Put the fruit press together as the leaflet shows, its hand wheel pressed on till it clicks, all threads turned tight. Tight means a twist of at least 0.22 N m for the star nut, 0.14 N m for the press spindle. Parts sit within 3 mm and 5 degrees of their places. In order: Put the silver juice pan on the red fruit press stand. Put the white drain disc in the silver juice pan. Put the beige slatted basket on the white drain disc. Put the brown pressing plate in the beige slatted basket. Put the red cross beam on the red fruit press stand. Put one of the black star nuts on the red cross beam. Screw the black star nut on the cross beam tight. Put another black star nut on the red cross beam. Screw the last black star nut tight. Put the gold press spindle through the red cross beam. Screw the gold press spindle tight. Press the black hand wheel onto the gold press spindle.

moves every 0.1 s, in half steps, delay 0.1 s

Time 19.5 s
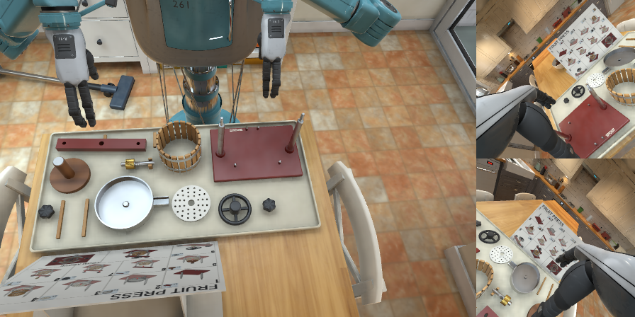C560 R435637364500600500511500401096t515488623i521606624m504606625e382637407 L525649397500600500489500599096t515512623i521394624m504394625e589631427

hold
hold
hold
hold
hold
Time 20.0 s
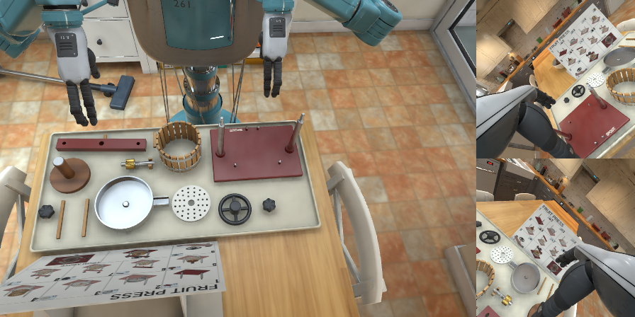C560 R436637365500600500510500401096t515488623i521606624m504606625e382637408 L526649397500600500490500599096t515512623i521394624m504394625e590631427

hold
hold
R498526489504532499500t500505501i500495501m500494500e494482499 L528492498500502500500e535478530
R497552478509566499500t500511501i500489501m500489500e491458497 L560482495500504500500e569456562
R495566472511588498500t500511501i500488501m500488500e496442491 L590474494500506500500e586454594
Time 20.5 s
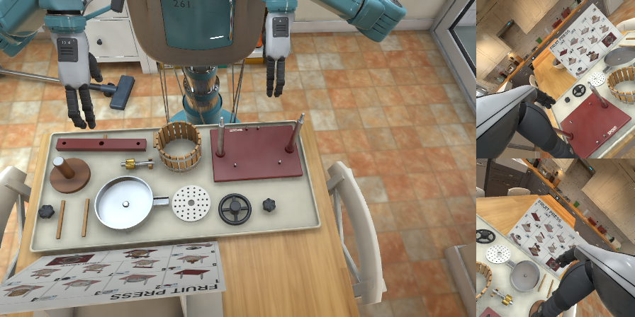C560 R435640364500600502495502400096t515491624i521602625m504603625e381635408 L529648397500600500491500600096t515512623i521394624m504394625e592629429

R494570470511594498500t500512500i500488500m500488500e510440483 L605472494500508500500
R490574468511596495500t500512500i500489500m500488500e523450480 L611468492500510500500
R490576468509596492500t500512500i500489500m500488500e536468478 L611468492500510500500
R491574470506598491500t500513500i500489500m500488500e537484480 L611468492500508500500
R492574471505596489500t500511500i500489500m500488500e541486479 L611468492500508500500
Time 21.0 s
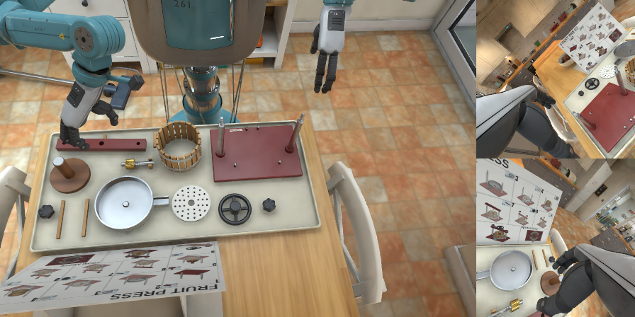C560 R434659356510599509423513438059t515510624i521583626m504584625e385623404 L557640395500600500499500600096t515512623i521394624m504394625e610622455

R492576471504596488500t500510500i500488500m500488500e541482482 L611470492500510500500
R491578472502596489500t500509500i500487500m500488500e542478483 L608468492500510500500
R490582475499596488500t500509500i500494500m500495500e540494485 L595472493499508498500
R492584474497594488500t500505500i500495500m500495500e537522487 L574480495499506498500
R495580479496574491500t501510498i500491498m500495499 L543488495
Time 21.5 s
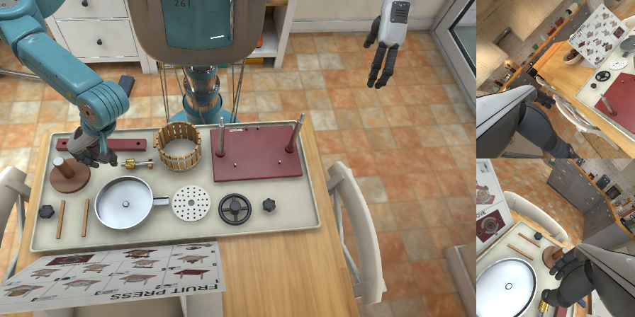C560 R432680348523597496405524519029t515524625i521567626m504568625e396619399 L583632394500600500506500600096t515512623i521394624m504394625e615618474

R497572488497548495500t500501500i500498500m500498500
R498542494499524498500t500506499i500496499m500498499
Rt501517495i499491497m500494498
R500500500t500499500i500502500m500501500
Rm500502501
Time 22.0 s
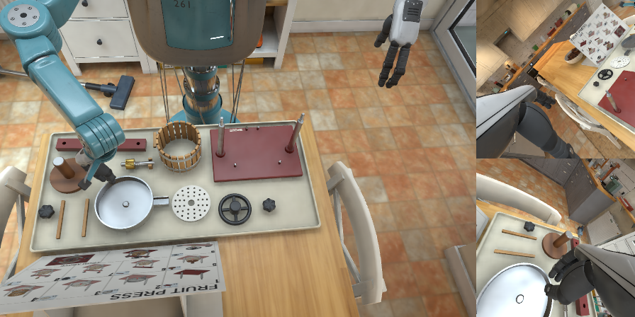C560 R432692346524596487416527547007t516538622i521557623m504562624e402627398 L587631393500600500507500600096t515512623i521394624m504394625e615618475

Rt499490503
hold
hold
hold
R489510498499502498500t500502500
R477520494t501509498i500497499m500498499
